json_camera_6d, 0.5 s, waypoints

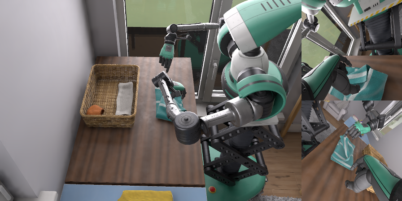R 99 -187 1635, -10 77 63, -17 61 -78, 21, tips 15 21 125, 15 72 125, 6 43 75, -10 40 66, -21 39 60. L 136 1 1464, 0 69 72, -79 44 -43, 42, tips 15 -7 124, 15 -86 125, 7 -43 74, -10 -40 66, -22 -39 59. Base. Camera 1141, 0 -69 -72
{"right": {"position": [0.099, -0.187, 1.635], "rotation": [0.981, 0.182, -0.068, -0.166, 0.608, -0.776], "gripper": 0.021, "thumb": [0.015, 0.021, 0.125], "index": [0.015, 0.072, 0.125], "middle": [0.006, 0.043, 0.075], "ring": [-0.010, 0.040, 0.066], "little": [-0.021, 0.039, 0.060]}, "left": {"position": [0.136, 0.001, 1.464], "rotation": [0.615, 0.569, -0.546, -0.788, 0.443, -0.427], "gripper": 0.042, "thumb": [0.015, -0.007, 0.124], "index": [0.015, -0.086, 0.125], "middle": [0.007, -0.043, 0.074], "ring": [-0.010, -0.040, 0.066], "little": [-0.022, -0.039, 0.059]}, "base": [0.000, 0.000, 0.000]}

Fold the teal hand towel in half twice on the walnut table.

{"right": {"position": [0.098, -0.187, 1.635], "rotation": [0.981, 0.182, -0.068, -0.166, 0.608, -0.776], "gripper": 0.022, "thumb": [0.015, 0.022, 0.125], "index": [0.015, 0.072, 0.125], "middle": [0.006, 0.044, 0.075], "ring": [-0.010, 0.039, 0.066], "little": [-0.021, 0.039, 0.060]}, "left": {"position": [0.137, 0.031, 1.503], "rotation": [0.565, 0.594, -0.573, -0.825, 0.405, -0.394], "gripper": 0.043, "thumb": [0.015, -0.007, 0.124], "index": [0.015, -0.086, 0.125], "middle": [0.007, -0.043, 0.073], "ring": [-0.010, -0.040, 0.066], "little": [-0.021, -0.040, 0.059]}, "base": [0.000, 0.000, 0.000]}
